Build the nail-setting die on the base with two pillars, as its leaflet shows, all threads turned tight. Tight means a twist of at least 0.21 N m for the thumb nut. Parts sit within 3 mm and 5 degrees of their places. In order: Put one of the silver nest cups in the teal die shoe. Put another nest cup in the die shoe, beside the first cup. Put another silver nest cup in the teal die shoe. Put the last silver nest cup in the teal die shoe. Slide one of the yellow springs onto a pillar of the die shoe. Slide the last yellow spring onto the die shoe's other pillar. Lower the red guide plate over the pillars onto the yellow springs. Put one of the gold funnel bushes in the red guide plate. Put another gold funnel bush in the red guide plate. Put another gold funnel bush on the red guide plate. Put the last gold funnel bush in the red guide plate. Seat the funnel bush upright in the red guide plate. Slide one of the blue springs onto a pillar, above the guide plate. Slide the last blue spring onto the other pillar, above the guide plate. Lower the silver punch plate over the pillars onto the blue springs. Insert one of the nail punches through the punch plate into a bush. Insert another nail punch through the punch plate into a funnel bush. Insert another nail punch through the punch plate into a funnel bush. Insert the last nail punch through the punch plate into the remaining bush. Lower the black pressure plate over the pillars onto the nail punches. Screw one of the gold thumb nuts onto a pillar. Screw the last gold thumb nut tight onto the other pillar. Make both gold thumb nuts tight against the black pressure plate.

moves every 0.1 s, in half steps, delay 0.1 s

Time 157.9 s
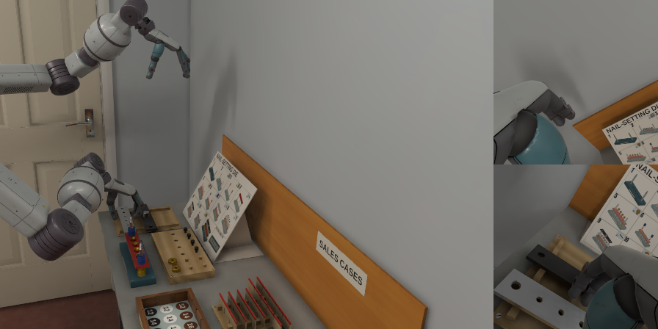C520 R388715679502600500593498536052t521522653i534595655m509594655e373669554 L429578703500600499411499455119t522514652i530370654m506370654e320590727

Rt500505500i500495500m500499500
R499504498t500504500i500495500
Rt500500499i500495500
Rt501507498i499496499m500494498
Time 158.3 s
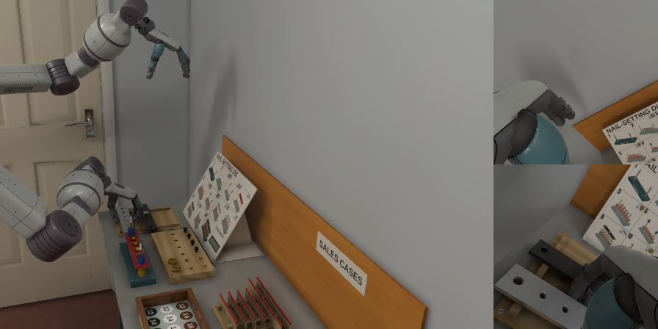C520 R388718679502600501593498536042t521527654i534589655m509591655e372670554 L429578703500600499411499455119t522514652i530370654m506370654e320590727

Rt501517496i499493498m499490497
Rt502525494i498490497m499488496
Rt502523495
R500492500t502523495i499489498m500489497
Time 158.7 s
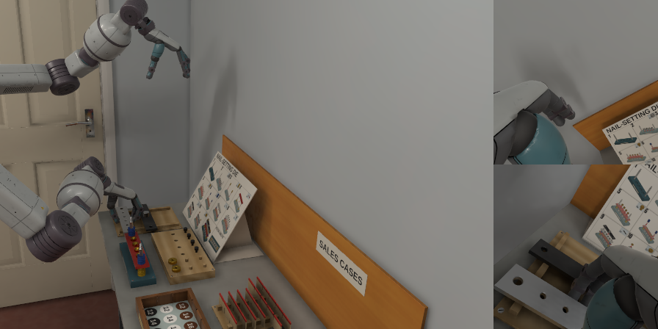C520 R388718679502600501593498537038t521529653i534588654m509588654e372670553 L429578703500600499411499455119t522514652i530370654m506370654e320590727

R500478500e510490503
R502454499e517484503
R503426493e524478502
R506406481e527476493
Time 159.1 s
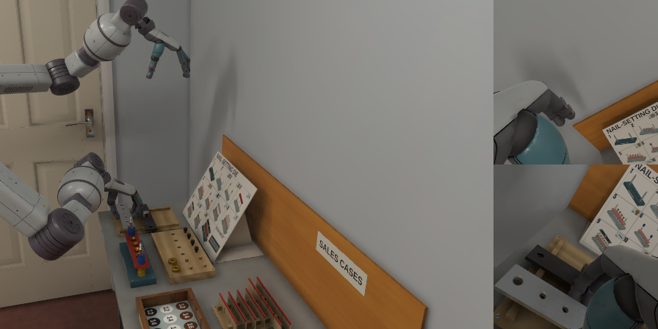C520 R389712679503600501593497536038t521529653i534588655m509588654e373669554 L429577703500600499411499455119t522514652i530370654m506370654e320589727

R513396466e533472481
R520402446e534472465
R526416430e533474447
R532430415e531474431
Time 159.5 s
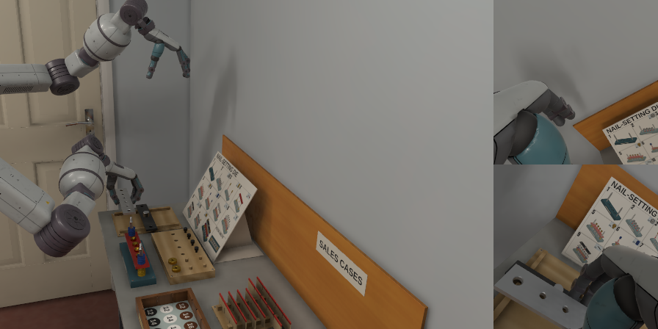C520 R391693671503600501593497536038t521529653i534588655m509588654e379664550 L429578703500600499411499455119t522514652i530370654m506370654e320589727

R537442407e529474417
R538458399e523476405
R538470396e515478398
R541480392e508474391
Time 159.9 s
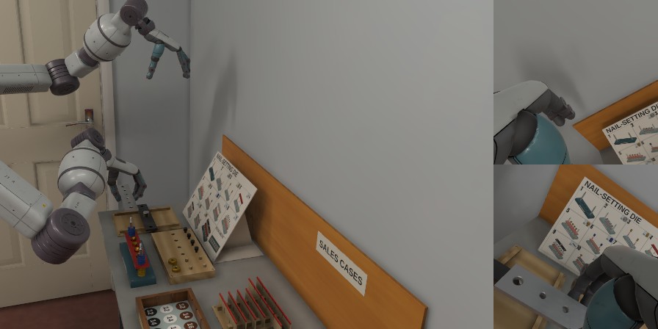C520 R398683653503600501593497537038t521529653i534588655m509588654e385659534 L429578703500600499411499455119t522514652i530370654m506370654e320590727

R541488392e503472387
R541494392e498470384
R539502393e493468384
R540506395e488464383
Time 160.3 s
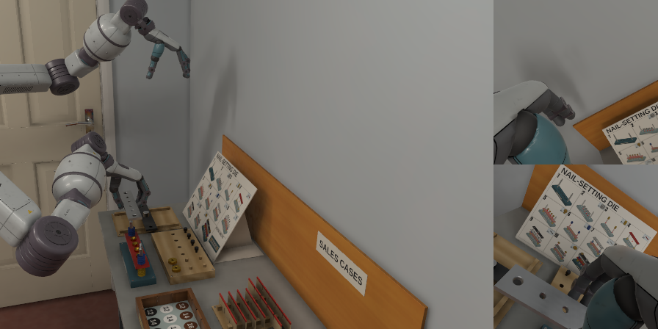C520 R406681631502600501593497537038t521529653i534588655m509588654e385654511 L429578703500600499411499455119t522514652i530370654m506370654e320590727

R538510399e483460387
R533514409e480462401
R528514426e482466420
R519516447
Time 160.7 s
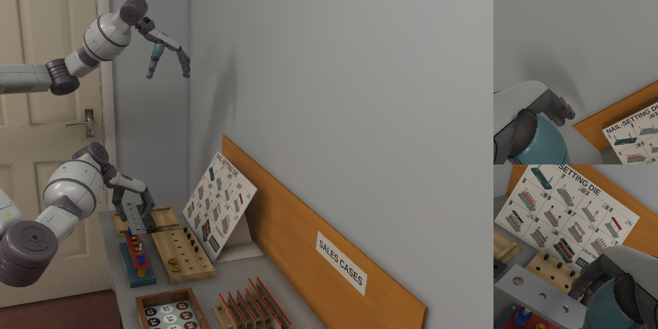C520 R413683612502600501593497537038t521529653i534588655m509588654e382646489 L429577703500600499411499455119t522514652i530370654m506370654e320590727

R513512466
R506510484
hold
hold
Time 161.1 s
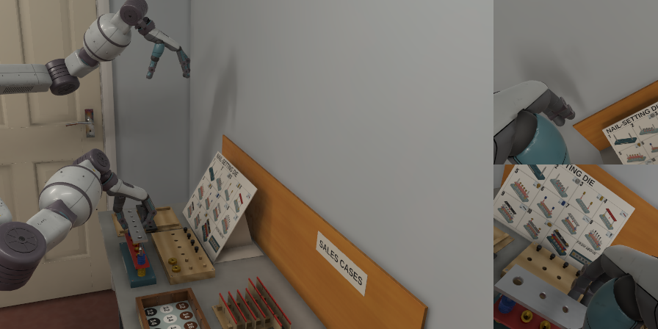C520 R415685605502600501593498537038t521529653i534588655m509588654e379643480 L429578703500600499411499455119t522514652i530370654m506370654e320590727

hold
R503508500498500501500
R506518501500500503500
R504526502500500503500
R501530502
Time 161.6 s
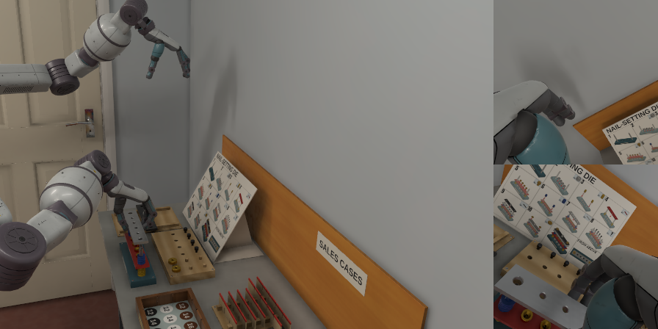C520 R416687605501600500593499536038t521529653i534588655m509588654e379643480 L429578703500600499411499455119t522514652i530370654m506370654e320590727

R500540500
R502548499
R500540500
R500528500
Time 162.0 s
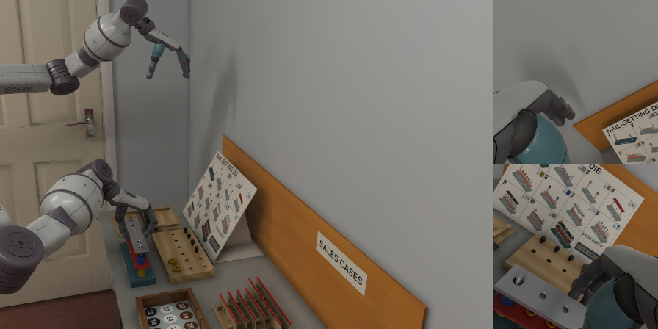C520 R416695606501600500593499536038t521529653i534588655m509588654e377646481 L429578703500600499411499455119t522514652i530370654m506370654e320590727

Re500498500
R500504500
hold
hold
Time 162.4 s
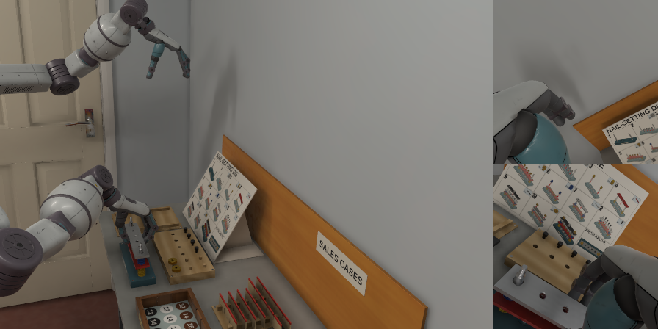C520 R416699606501600500593499536038t521529653i534588655m509588654e376647480 L429577703500600499411499455119t522514652i530370654m506370654e320589727

hold
R500500500t501511498i499494499m500494499
Rt500501500i500499500m500499500
Rt500499500i500501500m500501500
hold
Rt500500499i500501500m500501500
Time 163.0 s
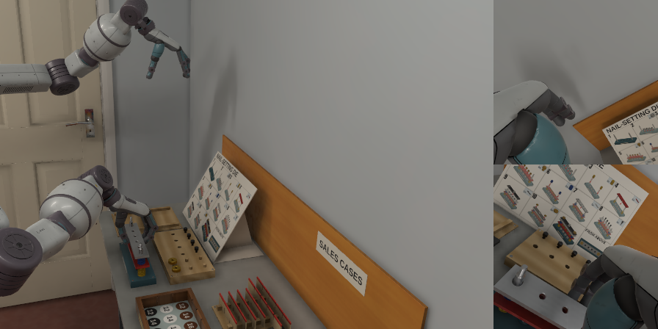C520 R416699606501600500593499536042t521527653i534589655m509589655e376647480 L429578703500600499411499455119t522514652i530370654m506370654e320590727

Ri500501500m500501500
Rt500496500i500505500m500505500
Rt500494500i500506500m500506500
Ri500504500m500504500
Rt500498500i500501500m500501500
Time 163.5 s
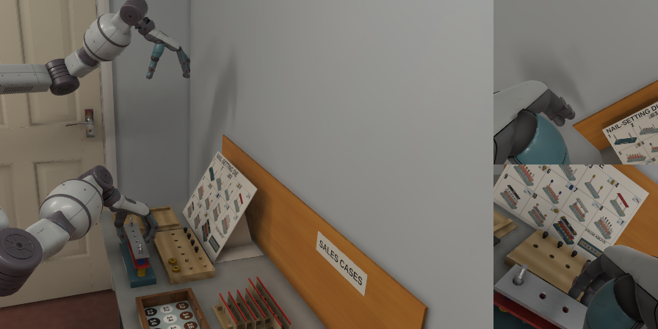C520 R416699606501600500593499536052t521522653i534594655m510595655e376647480 L429578703500600499411499455119t522514652i530370654m506370654e320590727

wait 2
R500494500
R500482500
R505472506t500504500i500496500m500496500
R513468518t500507500i500493500m500493500
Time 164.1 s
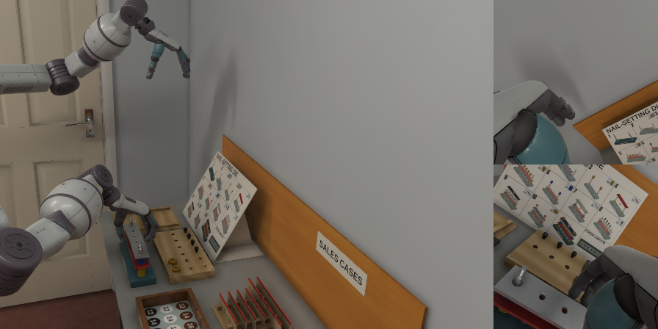C520 R416698606501600500593499536053t521521653i534595655m510595655e376646480 L429578703500600499411499455119t522514652i530370654m506370654e320590727

R525474539500496500500t500510500i500490500m500490500
R542482561500494500500t500511500i500489500m500489500
R556490578500492500500t500509501i500494500m500494500e535510576
R560500587500492500500t500502501i499494500m500495500e535510583
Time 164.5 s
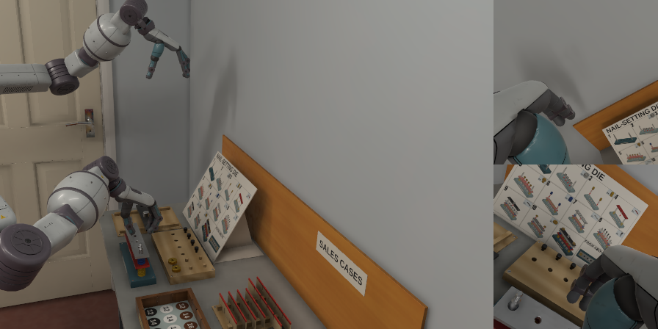C520 R421692612501600500592499538033t521531653i534584655m510585655e380647487 L429577703500600499411499455119t522514652i530370654m506370654e320590727

R561506589502490499500t500502500m500496500e532508585
R561512589502490499500t500502499m499497499e526510585
R562516586500490497500t501508498i500496499m499496499e524508584
R562522586500490497500t500501500i500499500m500499500e521506584
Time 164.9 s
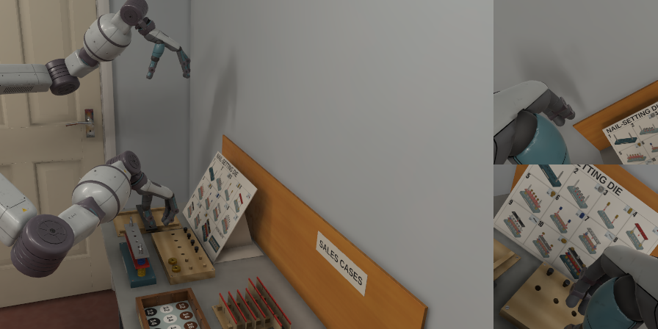C520 R433693630500600500590500544022t521536653i533579655m509579655e387649504 L429578703500600499411499455119t522514652i530370654m506370654e320590727

R558528584503490498500i500501500m500501501e517504582
R556532578503492498500
R548534567502494499500m500501500
R537536552500494497500
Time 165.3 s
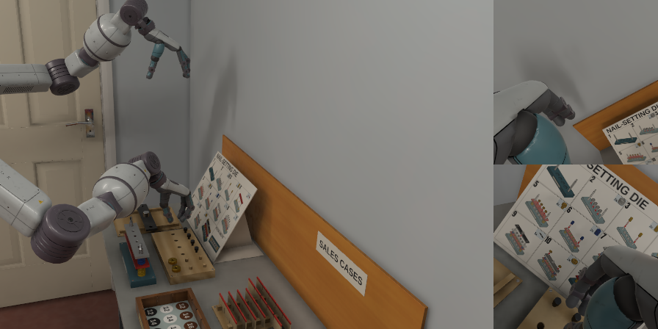C520 R445699646501600501587499550020t522538653i533578655m509578655e391649521 L429578703500600499411499455119t522514652i530370654m506370654e320589727

R523532532
R512526516
R505516506
hold
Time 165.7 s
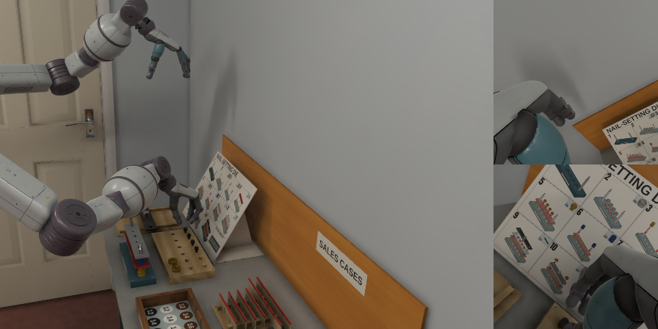C520 R451705654501600500585499552021t521537653i533579655m509579654e391651530 L429578703500600499411499455119t522514652i530370654m506370654e320590727

hold
hold
R500510497
R500520497
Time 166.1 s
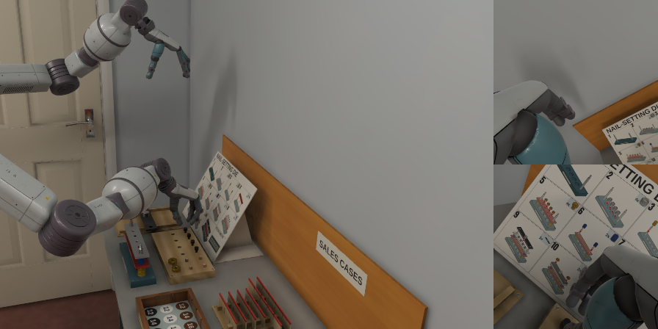C520 R451706655502600501585498552021t521537653i533579655m509579654e391651530 L429578703500600499411499455119t522514652i530370654m506370654e320590727

R500530497
R500528500t500502500i500498500m500498500
R500524500t500505500i500495500m500495500
R500516500m500495500
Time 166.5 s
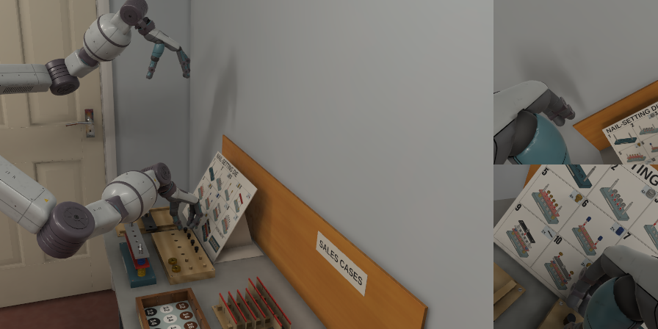C520 R451711654502600501585498552020t521538653i533578655m509578654e389653531 L429578703500600499411499455119t522514652i530370654m506370654e320590727

R500508500t500505500i500495500m500495500
Rt500504500i500495500m500495500
Rt500504500i500495500m500495500
Rt500499500m500495500
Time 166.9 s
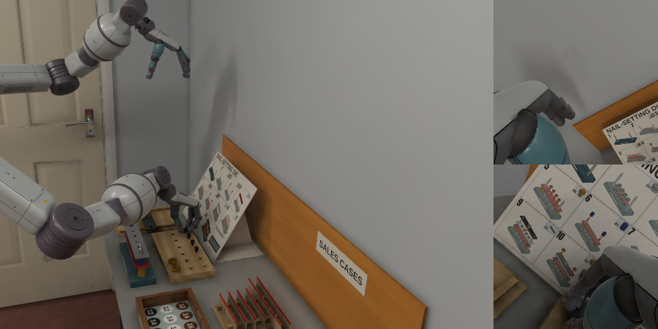C520 R451713654502600501585498552008t522543653i533572655m509572655e389654531 L429578703500600499411499455119t522514652i530370654m506370654e320590727

Rt500502499i500498499m500499499
Rt500507498i500497499m500498499
Rt501513496i499496498m500497498
R500496500t501511497
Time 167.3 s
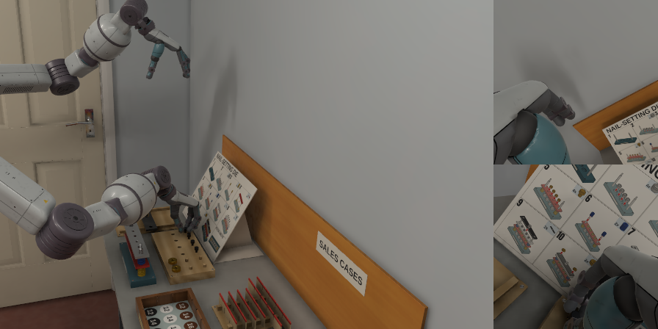C520 R451713654502600501585498552006t521543653i534570655m509569654e389654531 L429578703500600499411499455119t522514652i530370654m506370654e320590727

R500488500t501510497i499494498m500496498
R501472502e511486495
R501458502
R496442495
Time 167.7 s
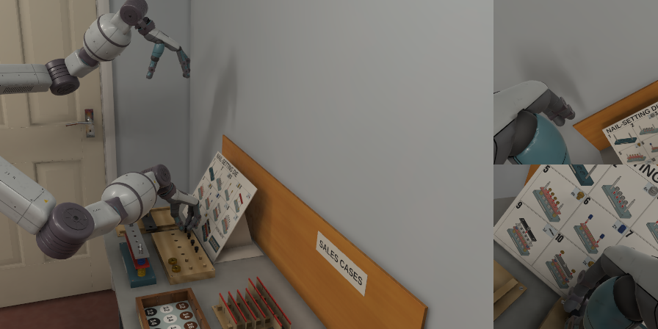C520 R451710654502600501585498552003t521546653i534570655m509569654e390653530 L429578703500600499411499455119t522514652i530370654m506370654e320590727

R482428486501498502500
R468418469
R449422453t502510497i498494498m499496498e507478441
R432436440t502511497i498493498e500482431
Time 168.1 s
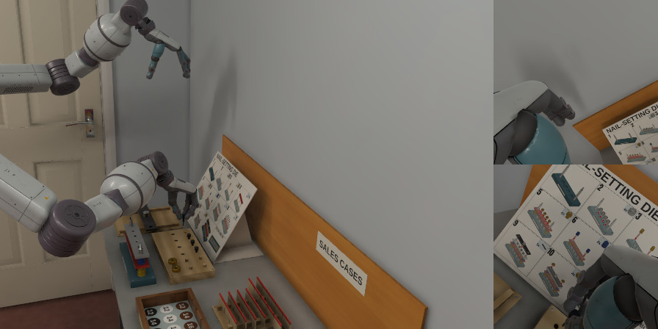C520 R448697652502600502585497553003t521546653i534570655m509569654e392649526 L429578703500600499411499455119t522514652i530370654m506370654e320590727

R424450432e492488424
R420464427e486494422
R418474424e483494421
R417480426e481492422
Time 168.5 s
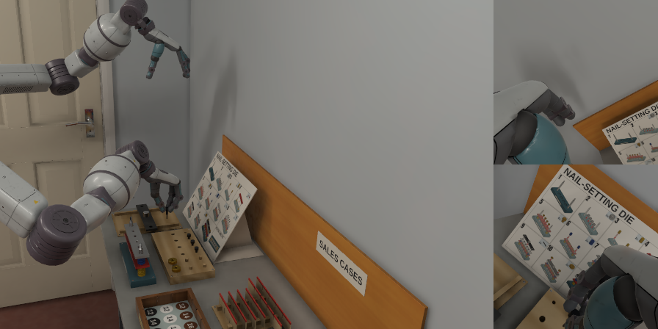C520 R434686639503600502585497553003t521546653i534570655m509568654e390647511 L429578703500600499411499455119t522514652i530370654m506370654e320590727

R417488426e479490426
R425494433e478492435
R439500443498502501500e480492445
R456504460e484496460
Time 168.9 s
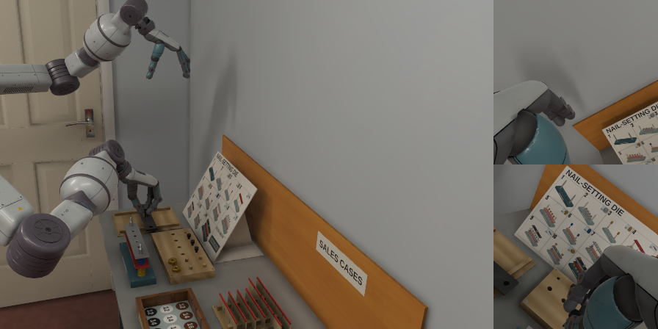C520 R418682625503600502585497553003t521546653i534570655m509568654e386645495 L429578703500600499411499455119t522514652i530370654m506370654e320590727

R472508475
R485508489
hold
R499502498
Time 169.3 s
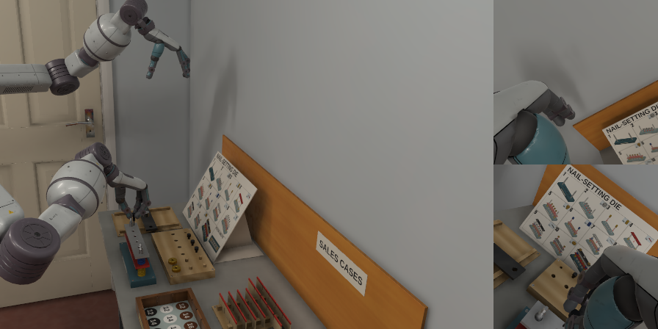C520 R411683619502600502585497552003t521546653i534570655m509568654e383645489 L429578703500600499411499455119t522514652i530370654m506370654e320590727

R500502500498500501500
hold
R500500500
R500500500t502510497i498492497m500497499
R498510501
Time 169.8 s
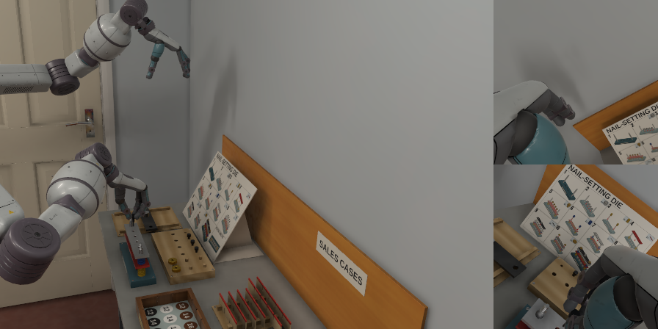C520 R411683619502600501585498552003t521546653i534570655m509568654e383645489 L429578703500600499411499455119t522514652i530370654m506370654e320590727

R496522501500498500500
R496528501
R499528498
R500530500
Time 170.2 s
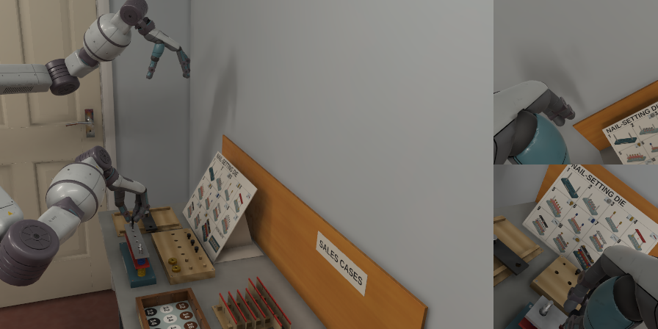C520 R410687619502600501585498553003t521546653i534570655m509568654e382646489 L429578703500600499411499455119t522514652i530370654m506370654e320590727

R499534498
R499530498
R499524498
R500512500
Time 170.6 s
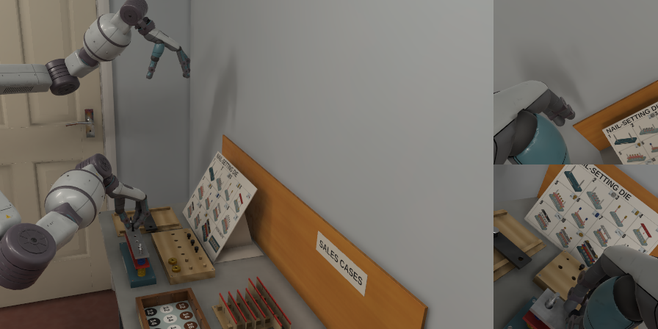C520 R410693618502600501585498553003t521546653i534570655m509568654e380648488 L429578703500600499411499455119t522514652i530370654m506370654e320590727

hold
hold
R500500500
hold
Rt501505499i499496499m500499500
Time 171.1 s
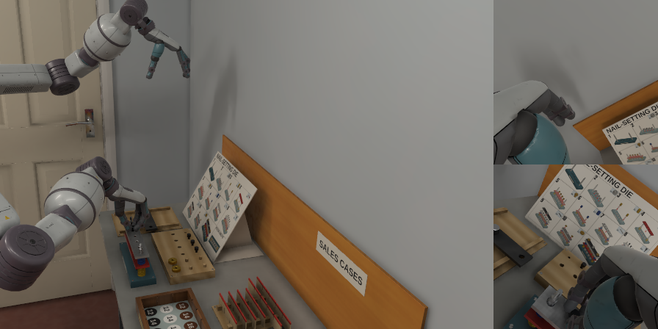C520 R410695618502600501585498553003t521546653i534570655m509568654e380649488 L429578703500600499411499455119t522514652i530370654m506370654e320590727

Rt500499500i500499500m500499500
Ri500501500m500501500
hold
Rt500500499i500501500m500502500
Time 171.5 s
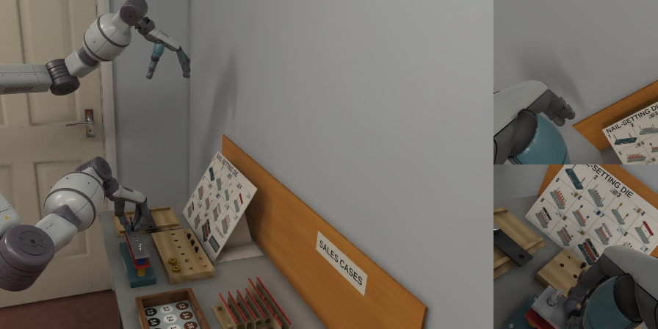C520 R410695618502600501585498553005t521544653i534572655m509569654e380649488 L429578703500600499411499455119t522514652i530370654m506370654e320590727

Rt500499500i500501500m500502500
Rt500495500i499505500m500506500
Rt500493500i499507499m500509500
Rt500495500i500505499m500507500
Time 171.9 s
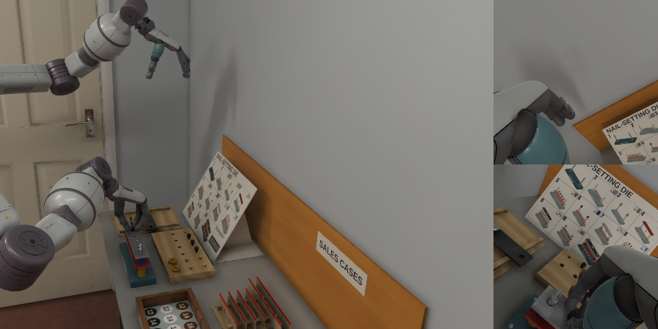C520 R410695618502600501585498553012t521542653i534575655m509573654e380649488 L429578703500600499411499455119t522514652i530370654m506370654e320590727

Rt500498500m500503500
Ri500499500
Ri500499500
R500492500t500499500i500500501
R500480500i500501500
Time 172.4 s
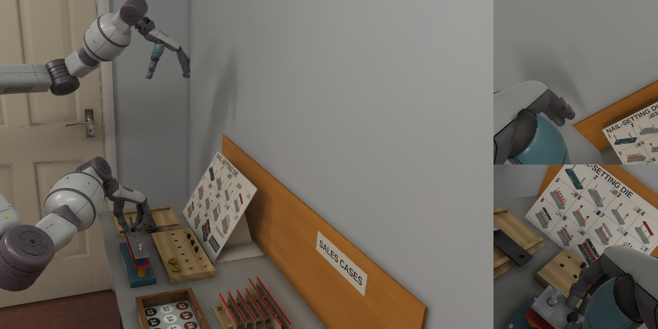C520 R410695618502600501585498553019t521538653i534578654m509578654e380649488 L429578703500600499411499455119t522514652i530370654m506370654e320590727

R508470504
R521468512e518484514
R546476526e525486529
R574486541e529492543
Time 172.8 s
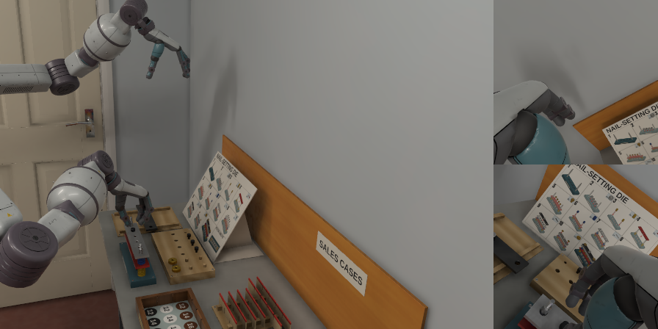C520 R413689620502600501585498553021t521537653i534579654m509578654e381647489 L429577703500600499411499455119t522514652i530370654m506370654e320590727

R591502551e528500556
R599512555e526502560
R599520555e523502562
R596530552e520506565
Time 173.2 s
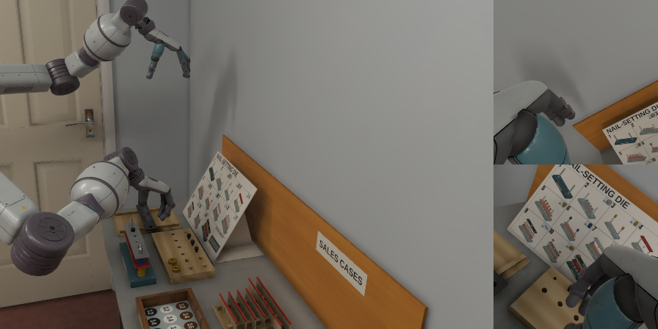C520 R431690630501600500585499553021t521537653i534579654m509578654e387646500 L429578703500600499411499455119t522514652i530370654m506370654e320590727

R593534551e516506563
R588544547e511508563
R574548541e505508555
R555550529e502512543
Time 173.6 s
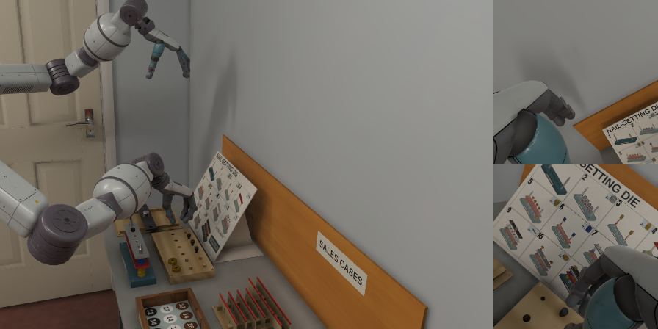C520 R449697639501600500585499553021t521537653i534579654m509578654e391647513 L429577703500600499411500455119t522514652i530370654m506370654e320590727

R536544519e497512527
R517536507e495512514
R505520504e495508504
Re496504498
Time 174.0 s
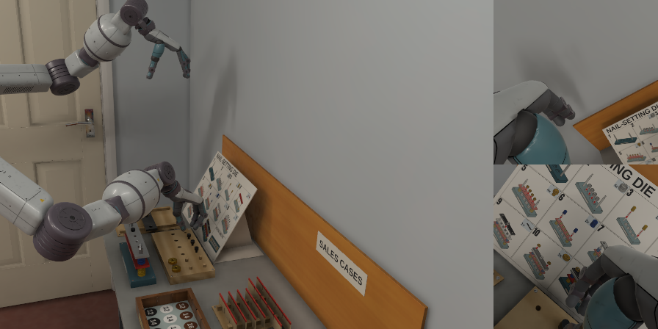C520 R456705643501600501585499553021t521537653i534579654m509578654e391649520 L429578703500600499411499455119t522514652i530370654m506370654e320590727

R499504498
hold
hold
hold
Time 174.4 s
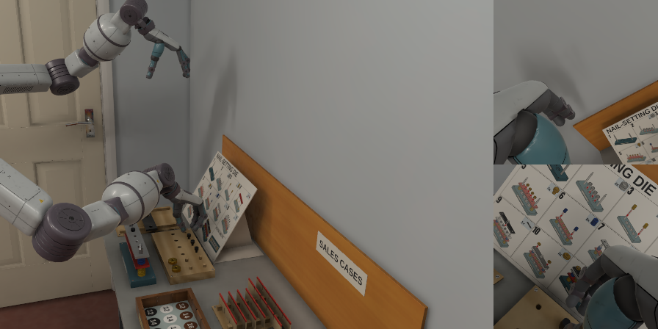C520 R456706643502600501585498553021t521537653i534579654m509578654e391649520 L429577703500600499411499455119t522514652i530370654m506370654e320589727

hold
R500508500502502499500
R500518500
R497528500
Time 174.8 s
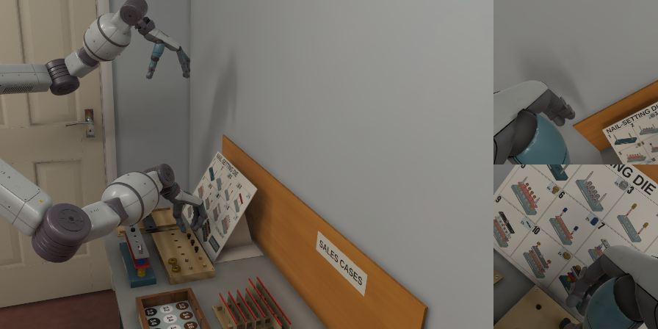C520 R456707643502600501585497552021t521537653i534579654m509578654e391649520 L429577703500600499411499455119t522514652i530370654m506370654e320590727

R500528500t500501500i500499500m500499500
R500524500t500504500i500495500m500496500
R500518500
R500508500t500504500i500495500m500496500
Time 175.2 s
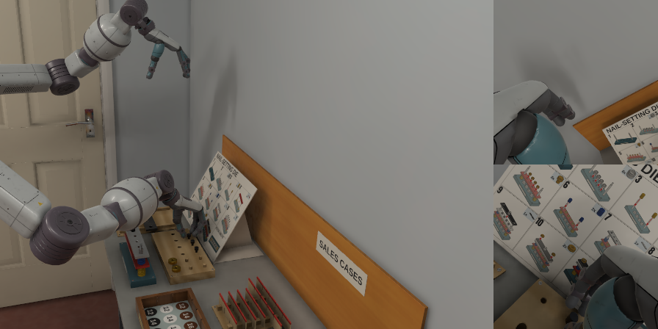C520 R455712643502600501585497552016t521539653i534576655m509576654e389651521 L429578703500600499411499455119t522514652i530370654m506370654e320590727

Rt500503500i500495500m500496500
Rt500503500i500495500m500496500
Rt500503500i500495500m500496500
Rt500504500i500494500m500496500
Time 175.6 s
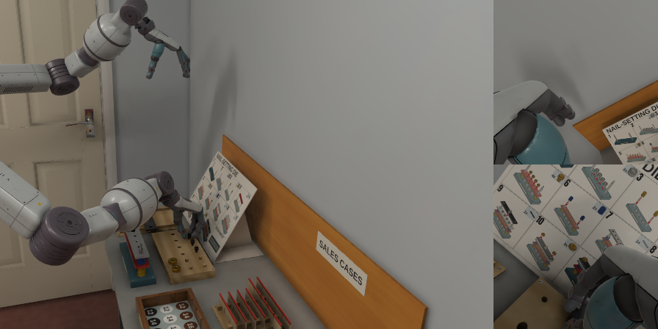C520 R455713643502600502585497552008t521543653i534570655m509571654e389652521 L429578703500600499411499455119t522514652i530370654m506370654e320590727

Rt500499500i499500500m500496500
Rt500503499i499498499m500500499
R500498500t501508497i499497498m500499498
R500488500t501511497i499495498m500498498
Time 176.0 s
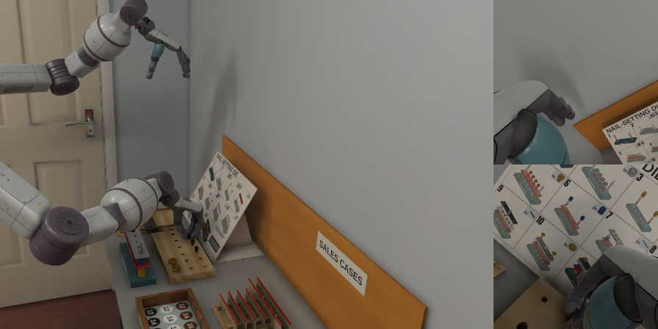C520 R455713643502600501585497552006t521543653i533569655m509569654e389652521 L429578703500600499411499455119t522514652i530370654m506370654e320590727

R501474502
R501458502m500496499
R495444496i499495498e515478489
R483426487e515472477
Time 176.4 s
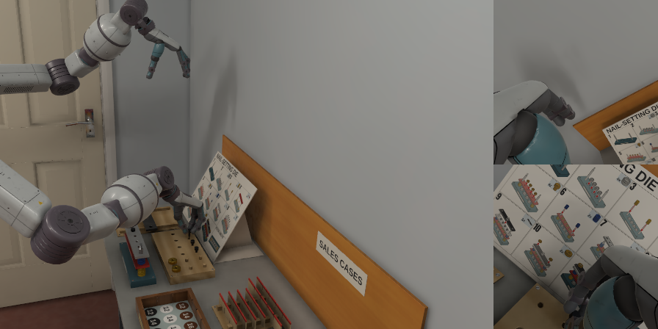C520 R455707643502600502585497552004t521545653i534569655m509570654e390651520 L429578703500600499411499455119t522514652i530370654m506370654e320590727

R469418473m500496498e511472460
R447422457t501510497i499494498e502478444
R432436443m500495498e494482430
R422450436e488486425
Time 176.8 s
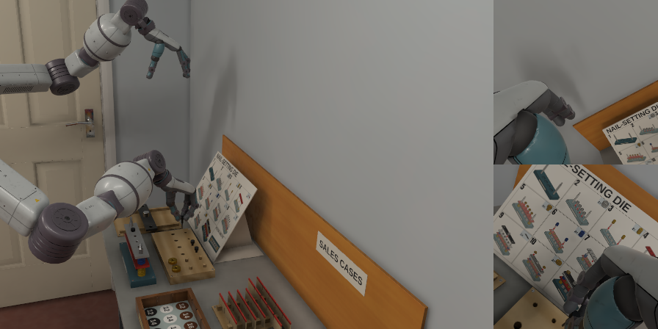C520 R448691637503600502585497552004t521545653i534568654m509569654e392646513 L429578703500600499411499455119t522514652i530370654m506370654e320589727

R418460434e484486423
R413472430e480486421
R413480430
R417486432
